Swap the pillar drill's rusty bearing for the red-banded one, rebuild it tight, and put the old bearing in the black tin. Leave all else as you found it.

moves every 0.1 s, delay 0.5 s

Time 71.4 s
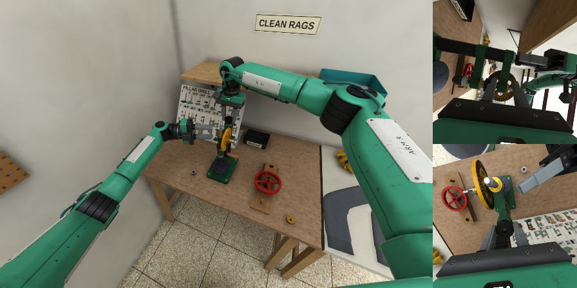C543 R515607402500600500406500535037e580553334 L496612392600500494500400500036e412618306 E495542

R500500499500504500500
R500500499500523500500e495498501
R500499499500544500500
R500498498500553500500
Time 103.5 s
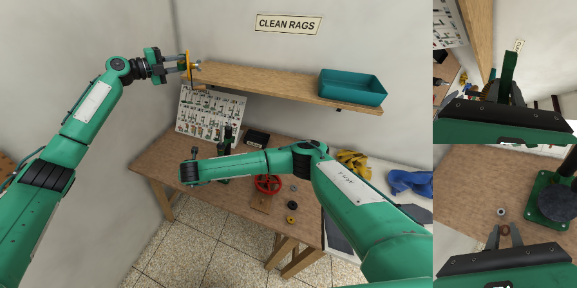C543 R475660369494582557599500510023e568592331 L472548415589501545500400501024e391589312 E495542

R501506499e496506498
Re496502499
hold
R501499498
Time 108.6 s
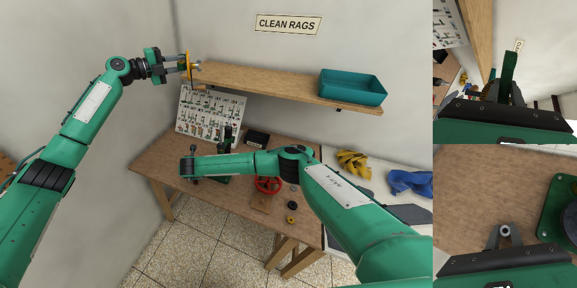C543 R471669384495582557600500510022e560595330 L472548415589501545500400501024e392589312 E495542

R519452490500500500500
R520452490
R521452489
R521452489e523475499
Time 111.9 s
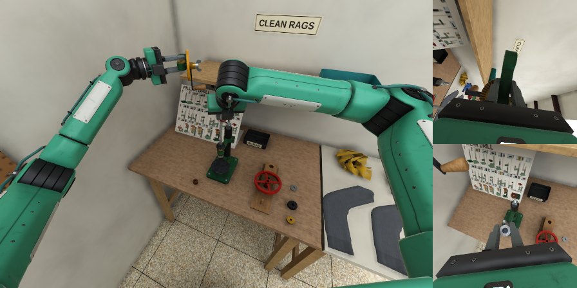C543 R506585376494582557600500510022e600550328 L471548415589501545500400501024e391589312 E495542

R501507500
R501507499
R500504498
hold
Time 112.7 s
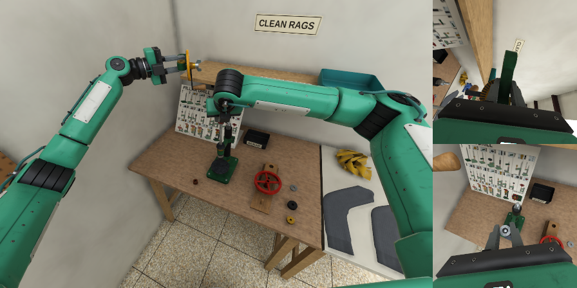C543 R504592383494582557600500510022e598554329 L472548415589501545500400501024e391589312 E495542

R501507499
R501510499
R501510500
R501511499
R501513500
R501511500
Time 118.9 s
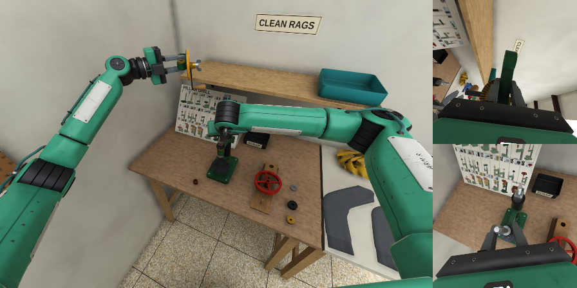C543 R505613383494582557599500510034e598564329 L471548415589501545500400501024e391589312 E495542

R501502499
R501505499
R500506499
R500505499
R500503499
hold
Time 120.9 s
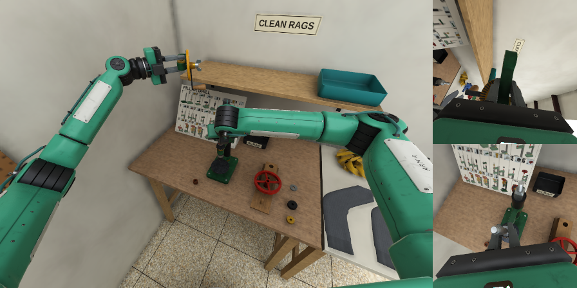C542 R505617384494582557599500510015e598567329 L471548415589501545500400500024e391589313 E495542

R501516502
hold
R501516502
hold
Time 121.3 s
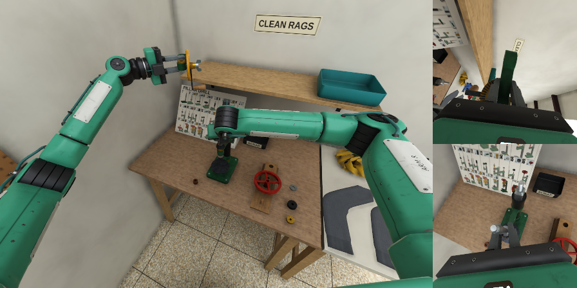C542 R504617385494581558600500510015e598567330 L471548415589501545500400500024e391589313 E495542

hold
R500510501
R500503499498500500504
R501498495
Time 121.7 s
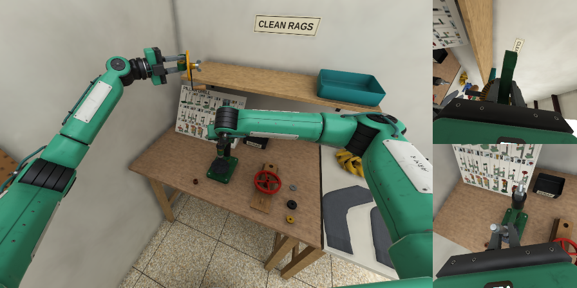C542 R505617385494581558599500510015e598568330 L471548416589501545500400500024e392589314 E495542

R502494490499500500518
R503492478
R504492469501500501509e508495497
R505495472
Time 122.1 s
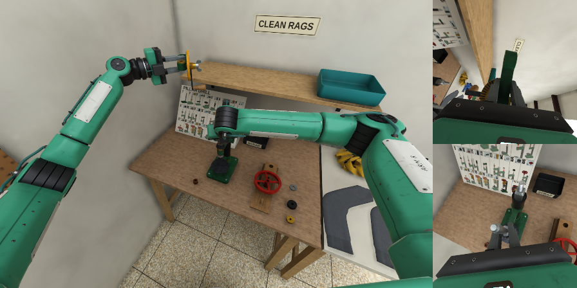C542 R504617385495581558600499510015e598567330 L471548416589501545500400501024e392589314 E495542

R504497480500500500500
R501499489
hold
hold
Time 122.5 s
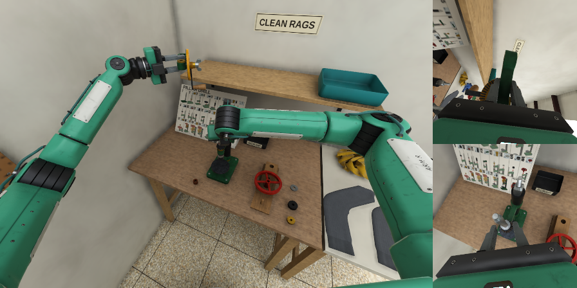C543 R505615378494582557599500510045e599566328 L472548415589501545500400501024e391589312 E495542

hold
hold
hold
hold
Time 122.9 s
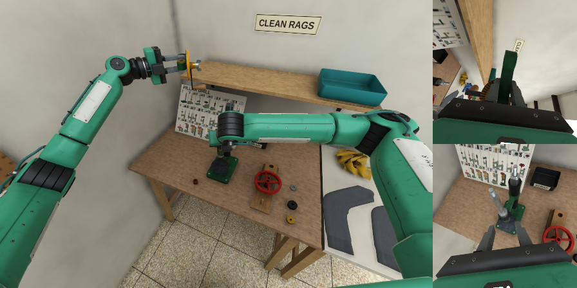C543 R506614371494582557599500510045e602565327 L471548415589501545500400501024e391589313 E495542

R508503498499498499500
R517508497498495497500 L502497497
R529514495497492494500 L509498493500501498500
R539519494496488491500 L519499488500503498500
R545523493495483489500 L533502480501505499500
R546524493494480488500e535496478 L544505474501507499500
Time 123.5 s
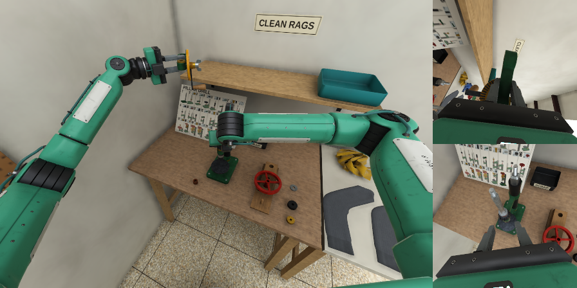C543 R506614371494582557599500510045e602565327 L471548415589501545500400501024e391589312 E495542

R546524493492476487500 L549509471500511499500
R546523493491473485506 L547510470500514499500
R546524492490469485500 L546514469500516499500e526511507
R545524492489466486500 L543517470500517499500
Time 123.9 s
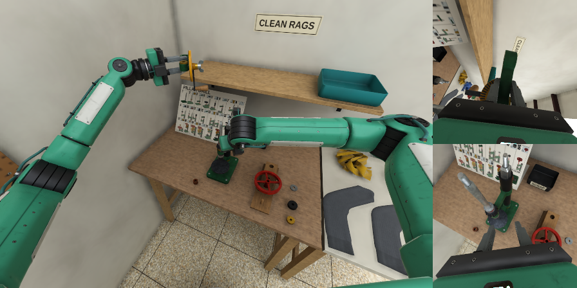C543 R518620370495585552597492522045e612566322 L475549413590500543500400501024e392590312 E495542

R545523492488464487500 L533524475499516499500
R545523492488464488500 L522532481499514498500
R544524492489466490500e512499487 L510541488500512498500
R543524492490468493500e511501487 L502545493500510499500
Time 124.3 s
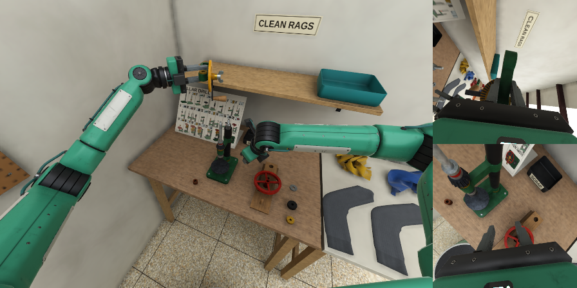C543 R537632367496591540580479556052e626565312 L495554402596500529500400500024e399596314 E495542

R543524493491471495500e510502488 L498537496499506499500
R543525493492475496500 L499523497499503499500
R542525493493479497500 L500510497
R538523494495483498500 L499499498500500499500
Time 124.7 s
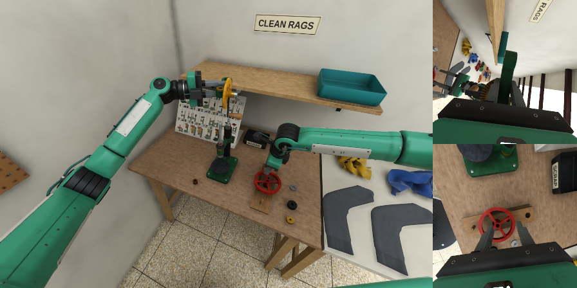C543 R557642364497598522536481591051e635564303 L510565391600500505500400500024e409602315 E495542

R529518495496488499500
R518511497498492499500 L498497498
R508505498
L499497498499500499500
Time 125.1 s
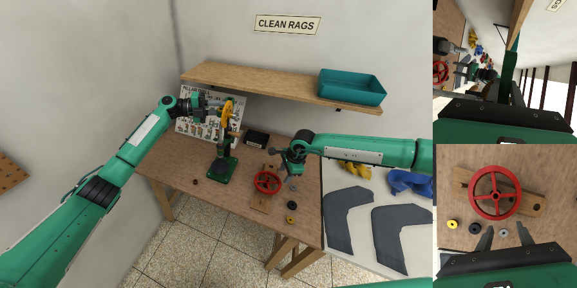C543 R577654361499600507493493600051e640564296 L510583390600500494500400500024e414609313 E495542

R500498499500500500500
hold
hold
hold
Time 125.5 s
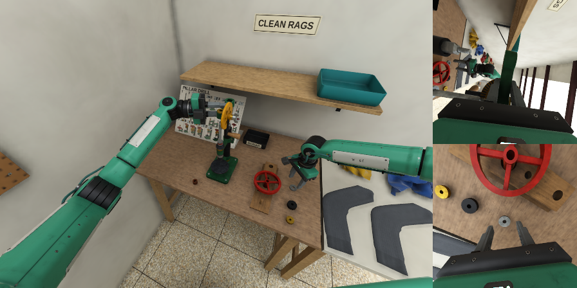C543 R590663359500600500473500596051e642567292 L510584390600500494500400500024e414609313 E495542

hold
hold
L498496498
R498498499 L497496499
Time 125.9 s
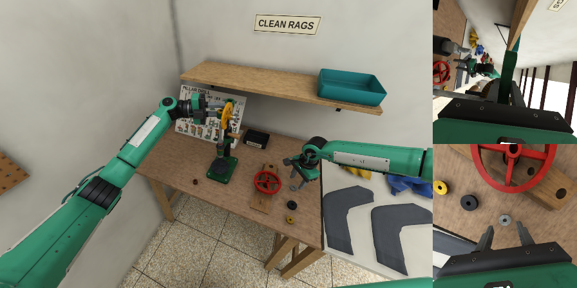C543 R591663359500600500472500596051e643567292 L510584390600500494500400500024e414609313 E495542

R497498499
R498498499 L498497498
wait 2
R500505498500500500497 L499502498
R500512498500500500496 L499507498
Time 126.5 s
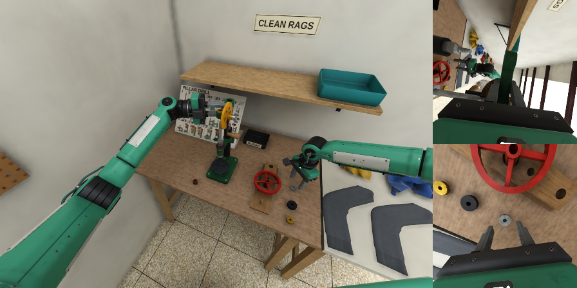C543 R591663359500600500472500596051e643567292 L510583390600500494500400500024e414609313 E495542

R500517498 L500509499
R500518499 L500507499
R500516499 L499506498
R499513498 L498505497
R499506498
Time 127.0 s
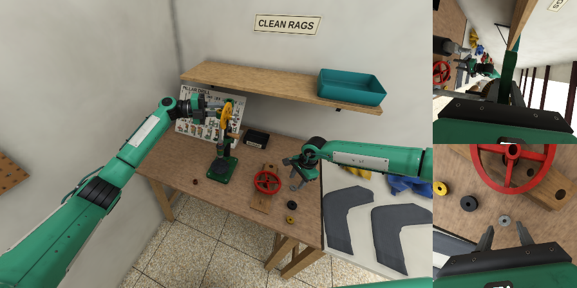C543 R591664359500600500472500596048e642567293 L510584390600500494500400500024e414609312 E495542

L499498498
hold
R500499499500500500460
R500499499500500500460 L499497498
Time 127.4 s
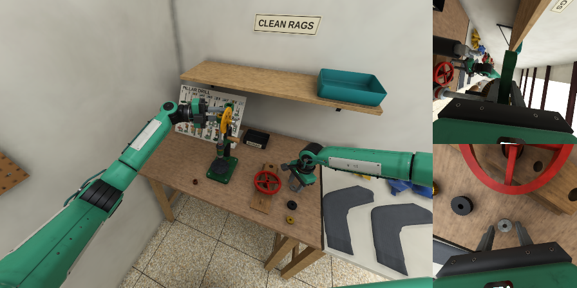C543 R591672359500600500472500596047e641571294 L510589390600500494500400500024e415611311 E495542

R499498499500500500463
hold
hold
hold
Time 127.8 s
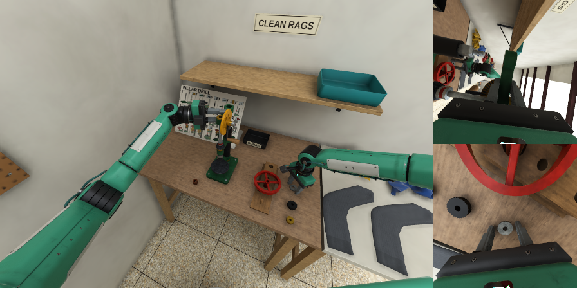C543 R591674359500600500472500596047e640571295 L510590390600500494500400500024e415612311 E495542

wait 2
L499503498
L499510499
L500518500
L501523501e506504499
L500525500e506505499
L499522500
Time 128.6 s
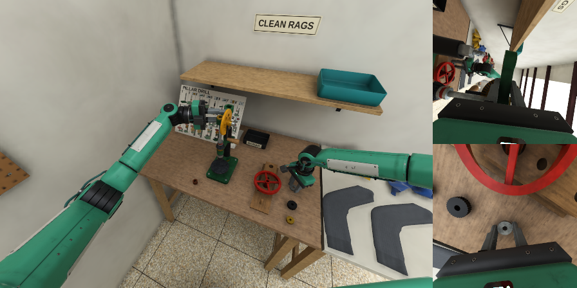C543 R591674359500600499472500596033e640572295 L510590390600500494500400500024e415612311 E495542

L500517498
L500512498
L499504498
hold
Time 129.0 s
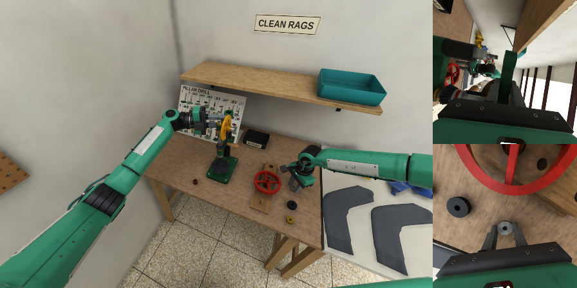C543 R591674359500600499472500596033e640572295 L510599390600500494500400500024e416614310 E495542

hold
L499500498
L499504498
L499505498
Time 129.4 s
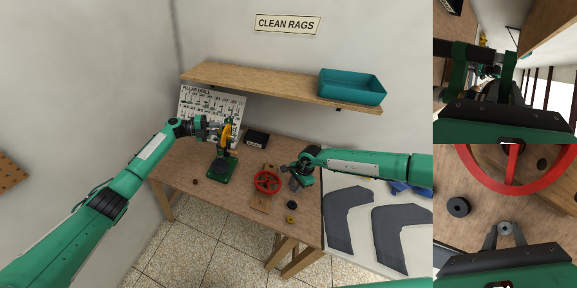C543 R591674359500600499472500596033e640571295 L510608391600500494500400500024e418617308 E495542

L499504499
hold
hold
hold
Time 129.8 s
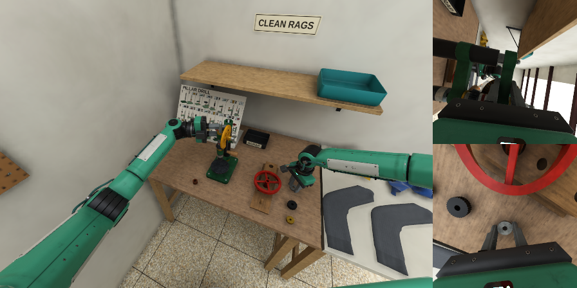C543 R591674359500600499472500596033e640571295 L510610391600500494500400500024e418617308 E495542

L499500498
L499502498
hold
R499499499 L499502499
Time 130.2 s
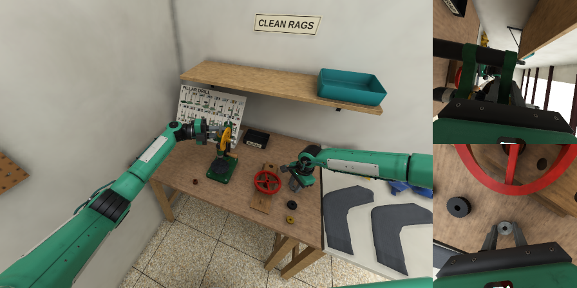C543 R591674359500600500472500596033e640571295 L510612391600500494499400500024e419618308 E495542

hold
hold
L499503498498500502522
hold
hold
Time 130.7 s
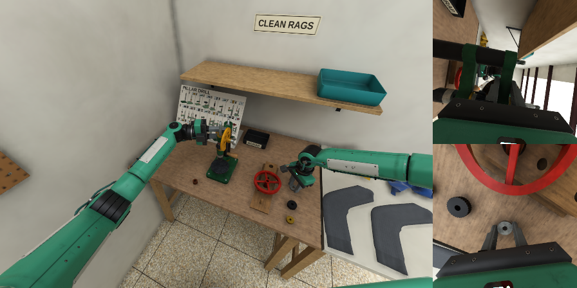C542 R591674359500600500472500596033e640572295 L510612391600498494498400499024e420619308 E495542

L499499499
R499497499 L498499499
R499489499e500494501 L490499499
R499480499e502490499 L480499499
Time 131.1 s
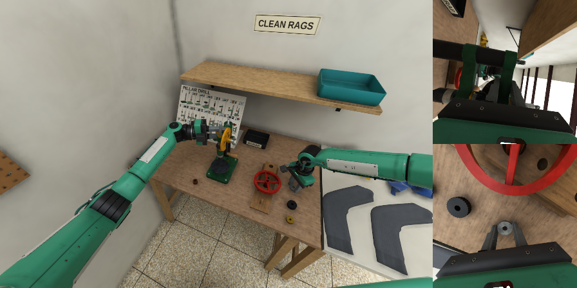C542 R591674360500600500472500596033e640572295 L510612391600499494499400498027e420619308 E495542

R494471502500497500500e501489500 L472499499503499501500
R486466505500492500500e498489504 L469501498508498502500
R479459510500488499500e492487512 L468508494522497505500
R474455514500486499500 L470515489535495510503
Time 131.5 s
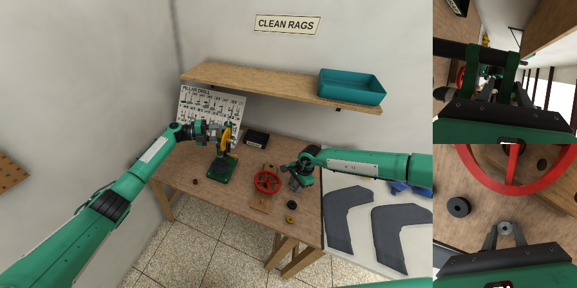C542 R591674359500600499472500596033e640572295 L510613391600500494500400500046e419619308 E495542

R472453515500483500500 L476518486543495514500
R472454514500480500500 L485520484546497516500e475511479
R472454514500478500500 L495522485547500518500e480508482
R472455515500475500500 L502523487546502520500e486506485
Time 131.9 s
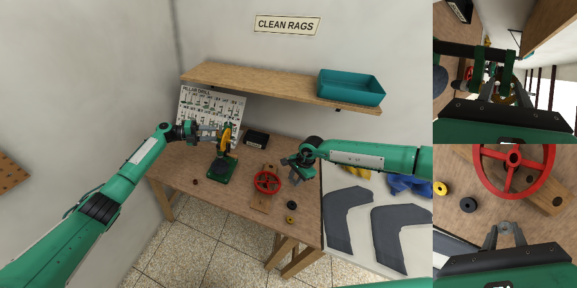C542 R587661361500600500465500594033e641567295 L498614391600503497503400490046e413619306 E495542

R471455516500472500500 L510526488544504521500e493505490
R469456516500470500500 L517527490539506521500e500505495
R468457517500469500500 L520522496527505516500e508503502
R467460518500469500500 L521515501514503509500
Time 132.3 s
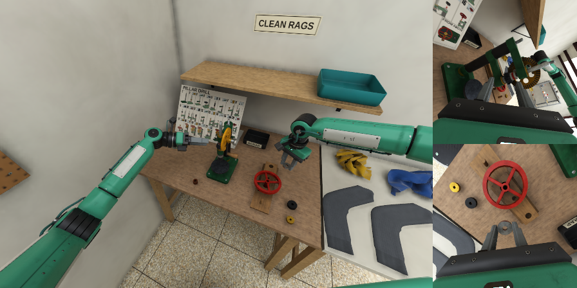C542 R576641369500600500441500580033e637560301 L490623385597522510523430433049e400624296 E495542

R464463519500469500500 L520511503
R461465520501469500500 L519509504501500501500
R459469521501471500500 L517507504
R457473523500474500500 L514505503
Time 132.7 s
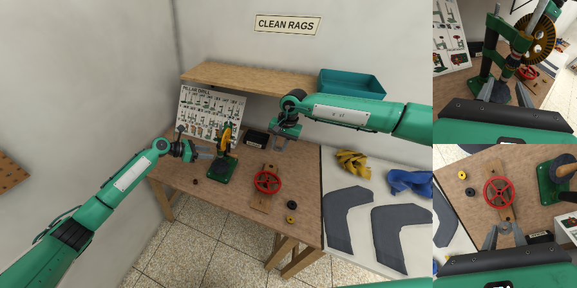C542 R563622376500600500412500548033e629553309 L495635381589540523529491405049e396627291 E495542

R456479524500477500500e451492523 L508502501
R454483525501479500500e448494521 L502500500500500500460
R453488525501482500500e443497520 L499499499500500500460
R454494524501484500500 L499499498500500500460
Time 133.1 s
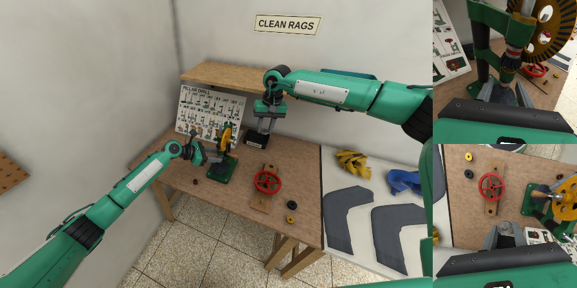C542 R547607385500600500400500503033e616547319 L504640383587542525527500404049e402628293 E495542

R460499521501488500500 L499499498500500500472
R469503517501491500500
R483508509
R495512502
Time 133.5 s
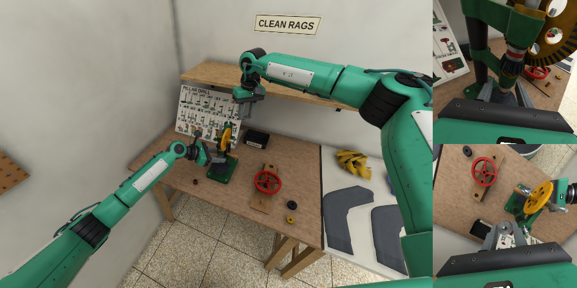C542 R528598397500600499405500469033e596543329 L507642384587542525527500404037e406629295 E495542

R501508499
hold
L500499499
R500499498500499500500
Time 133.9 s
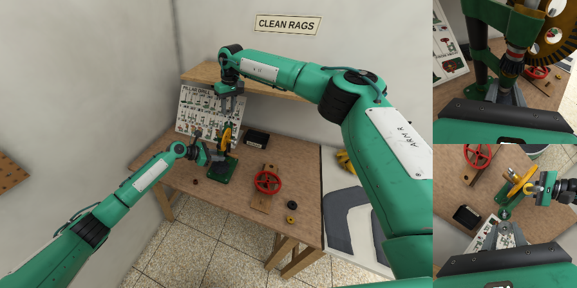C543 R512598406500600500412500453033e575544334 L507642384587543524527500404028e406629294 E495542

hold
R500499499
hold
hold
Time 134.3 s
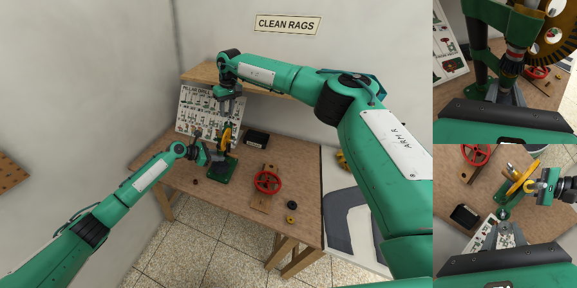C543 R512601407500600500411500454033e573546335 L507642384587543525527500404028e406629294 E495542

hold
hold
hold
R501499498 L501500500
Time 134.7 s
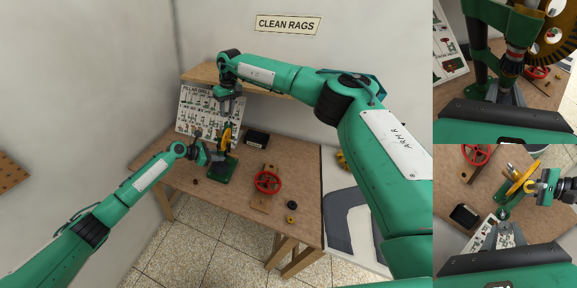C542 R512601407500600500412500453033e573546335 L507642384587543524527500404028e406629295 E495542

hold
R501499499
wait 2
R503500495
R506500491
R507499489
R506500490
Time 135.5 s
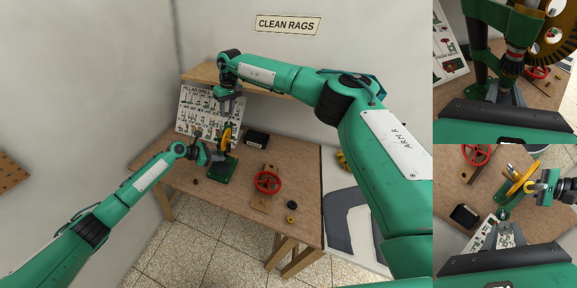C542 R512601407500600500412500453033e573546335 L507642384587542525527500404028e406629295 E495542

R503502493
R501503497 L500500499500500500500
R500504499
R500504499
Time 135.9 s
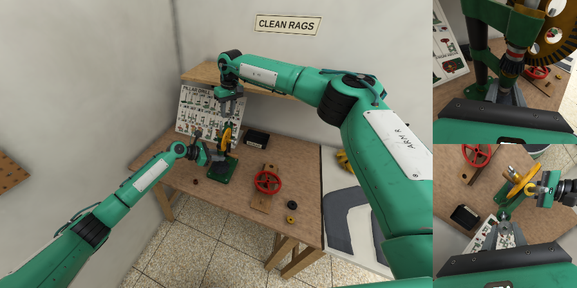C542 R513602405500600500412500453033e576546335 L507642384587542525527500404028e406629295 E495542

R500504499
R500504499
R500503499
hold
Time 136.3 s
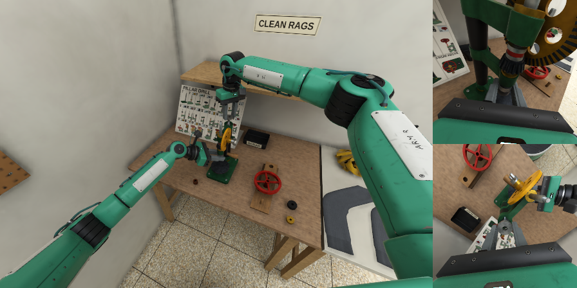C542 R515603403500600500412500453033e579546334 L507642384587542525527500404028e406629295 E495542

hold
hold
R500504499
R500509499
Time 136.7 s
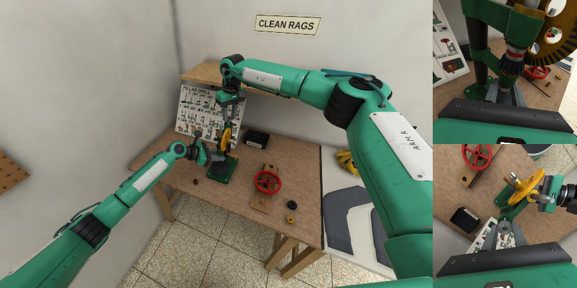C542 R515605403500600500412500453033e579548334 L507642384587542525527500404028e406629295 E495542

R500511499
R500509498
R500505498
hold
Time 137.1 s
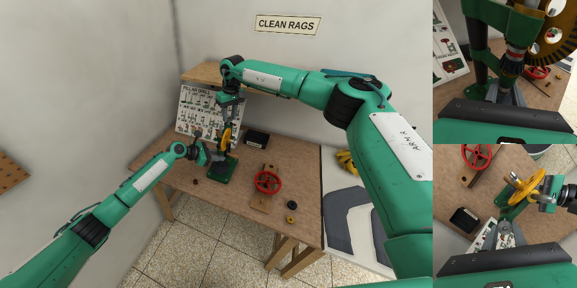C542 R515606403500600500412500453033e579548334 L507642384587542525527500404028e406629295 E495542

hold
R500501499500500500513
hold
hold
